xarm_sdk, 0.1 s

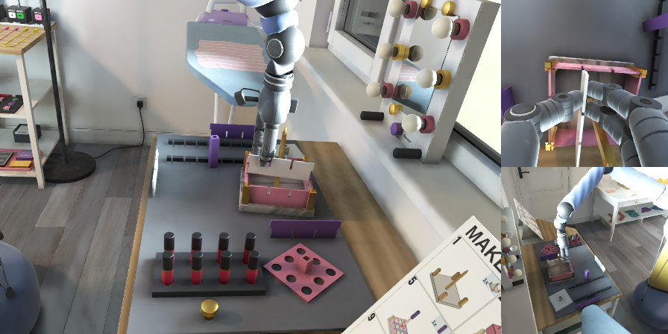R 491 -886 888, 6 8 -99, 77 63 10, 0, tips 0 -12 176, 15 10 178, -15 9 178. Base. Camera -221 -1343 1337, 71 49 -50, 61 -78 11
arm.set_servo_cartesian([490.8, -886.0, 888.4, 174.4, -1.6, 129.4])
arm.set_gripper_position(0)
arm.move_thumb(0.0, -11.6, 176.0)
arm.move_index(15.2, 9.8, 177.5)
arm.move_middle(-15.2, 8.8, 177.9)
base.move(0.0, 0.0, 0.0)

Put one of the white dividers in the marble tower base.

arm.set_servo_cartesian([492.7, -886.7, 885.5, 174.4, -0.9, 129.4])
arm.move_thumb(0.0, 3.6, 168.1)
arm.move_index(15.2, -2.2, 172.5)
arm.move_middle(-15.2, -4.0, 172.5)
